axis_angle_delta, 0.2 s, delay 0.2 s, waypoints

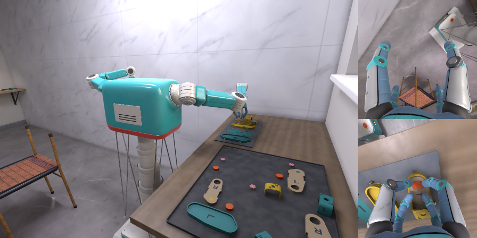R 563 -447 47, 0 -1 -100, 48 -88 1, 31, tips 0 -22 123, 22 0 123, 0 22 123, -22 0 123. L 341 376 187, 0 0 -100, 0 -100 0, 126, tips 0 73 123, 73 0 123, 0 -73 123, -73 0 123. Base. Camera -805 -718 509, 81 48 -33, 49 -87 -5

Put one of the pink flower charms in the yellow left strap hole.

right position: -0.4 -0.2 1.1; gripper: 5.3; thumb: 0.0 -1.3 0.0; index: 1.3 0.0 0.0; middle: 0.0 1.3 0.0; ring: -1.3 0.0 0.0
left position: 0.0 0.0 0.0
base: 0.0 0.0 0.0
